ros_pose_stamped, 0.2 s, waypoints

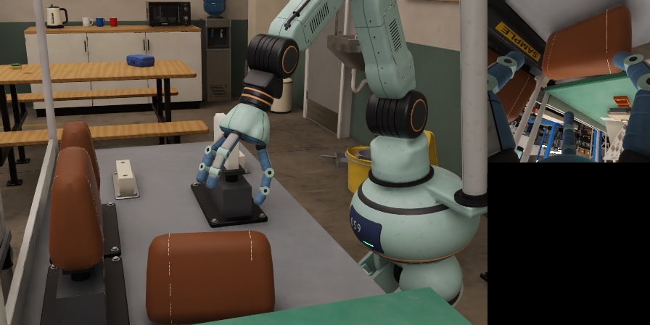R 499 236 226, 44 19 -88, -34 94 3, 121, tips 0 -69 147, 59 34 147, -59 34 146. Base. Camera 782 1084 566, -33 -89 -31, -94 35 1
pose: {position: {x: 0.4986, y: 0.2355, z: 0.2262}, orientation: {x: -0.164, y: 0.955, z: 0.057, w: 0.240}}
gripper: {position: 0.1212}
thumb: {thumb_x: 0.0000, thumb_y: -0.0688, thumb_z: 0.1465}
index: {index_x: 0.0594, index_y: 0.0342, index_z: 0.1466}
middle: {middle_x: -0.0592, middle_y: 0.0343, middle_z: 0.1464}
base: {forward: 0.0000, left: 0.0000, turn_left: 0.000}

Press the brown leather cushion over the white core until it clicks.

pose: {position: {x: 0.5147, y: 0.2511, z: 0.2115}, orientation: {x: -0.258, y: 0.953, z: 0.023, w: 0.160}}
gripper: {position: 0.1215}
thumb: {thumb_x: 0.0000, thumb_y: -0.0690, thumb_z: 0.1465}
index: {index_x: 0.0599, index_y: 0.0344, index_z: 0.1464}
middle: {middle_x: -0.0588, middle_y: 0.0338, middle_z: 0.1462}
base: {forward: 0.0001, left: 0.0006, turn_left: 0.000}
